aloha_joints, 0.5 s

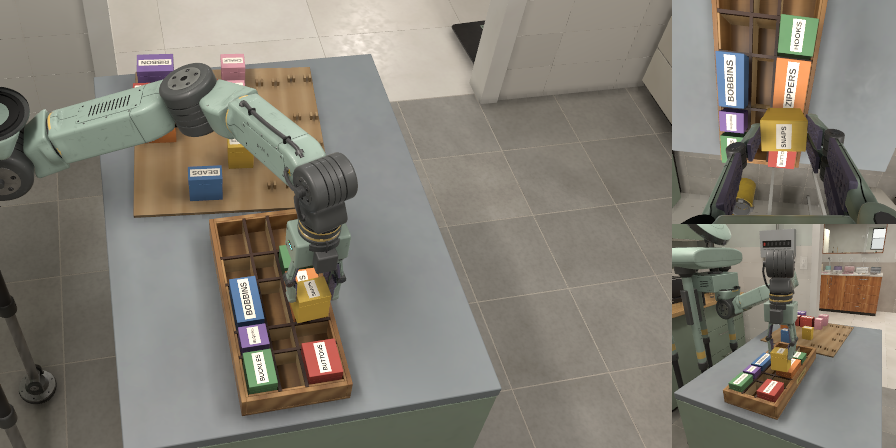R joints 2 111 81 65 -107 -107 13, 697 -359 1025, -2 0 -100, 99 10 -1, 53. Torso joints 607. Base. Camera 462 -1129 2136, 21 61 -76, 97 -23 8
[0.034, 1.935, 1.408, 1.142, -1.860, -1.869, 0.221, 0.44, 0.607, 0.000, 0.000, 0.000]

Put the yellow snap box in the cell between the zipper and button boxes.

[0.084, 1.886, 1.431, 1.123, -1.803, -1.828, 0.312, 0.36, 0.608, 0.000, 0.000, 0.000]
